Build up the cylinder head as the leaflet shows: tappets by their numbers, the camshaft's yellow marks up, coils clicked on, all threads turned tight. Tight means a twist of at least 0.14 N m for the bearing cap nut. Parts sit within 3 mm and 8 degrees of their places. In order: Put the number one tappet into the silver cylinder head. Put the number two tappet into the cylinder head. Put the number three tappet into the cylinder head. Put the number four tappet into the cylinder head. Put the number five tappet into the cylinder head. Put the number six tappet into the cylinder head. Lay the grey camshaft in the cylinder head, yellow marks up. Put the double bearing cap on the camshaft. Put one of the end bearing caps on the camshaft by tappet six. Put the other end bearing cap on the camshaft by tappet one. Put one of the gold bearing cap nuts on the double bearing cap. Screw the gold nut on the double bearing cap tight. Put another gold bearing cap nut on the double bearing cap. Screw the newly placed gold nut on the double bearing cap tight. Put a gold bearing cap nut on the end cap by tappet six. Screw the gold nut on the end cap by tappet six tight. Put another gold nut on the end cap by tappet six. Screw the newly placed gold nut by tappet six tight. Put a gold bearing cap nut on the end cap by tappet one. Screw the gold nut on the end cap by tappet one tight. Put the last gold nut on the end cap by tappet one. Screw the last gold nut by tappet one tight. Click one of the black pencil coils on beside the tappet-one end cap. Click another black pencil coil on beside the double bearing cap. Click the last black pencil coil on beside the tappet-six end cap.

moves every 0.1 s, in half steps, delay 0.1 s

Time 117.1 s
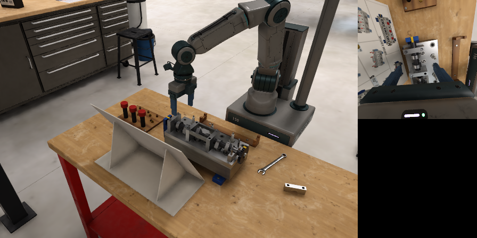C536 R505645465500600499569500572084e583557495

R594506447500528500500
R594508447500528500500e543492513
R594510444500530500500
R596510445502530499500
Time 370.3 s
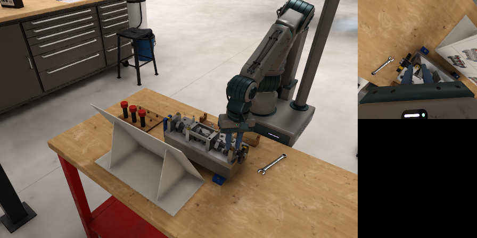C536 R546655423500600499400500490024e599560484

R441452551500486500533
R426474565500482500500
R420492570500480500500
R419500571500478500500
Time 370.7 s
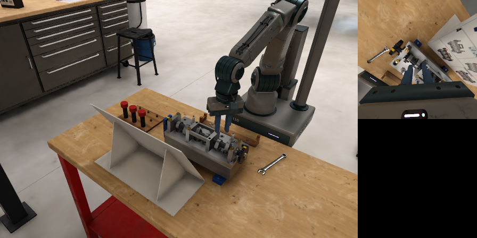C536 R535644433500600499402499480024e594556491

R419500571500478500500
R419500574500478500500
R419500571503480500500
R419500571503480500500
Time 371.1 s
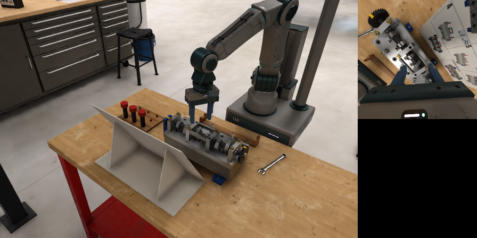C536 R517644449500600499407500464057e587556494

R420500573500478500500
R419500574500478500500
R419500571501480502500
R420500570501480502500e451518495
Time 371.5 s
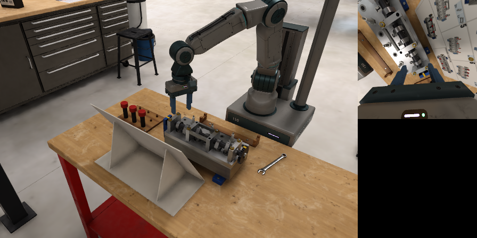C536 R499644465500600499414500450057e577558494

R420500573500478500500e446520496
R417502572500478500500
R417502572500480500500
R419502571500480500500
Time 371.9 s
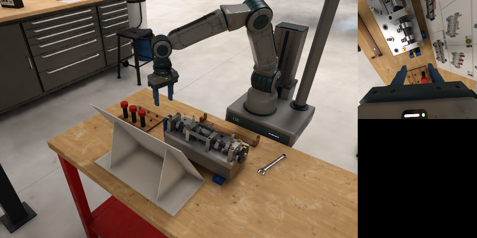C536 R481644480500600499423500436057e565563494

R422506571498480501500
R425526566500480503500
R432546559501482502500
R450564543500486500500
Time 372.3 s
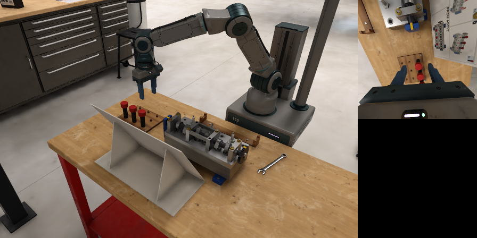C536 R464647495500600499433499425057e550570497

R470572529500492500500
R486564515501496502500
R494548505
R498526501
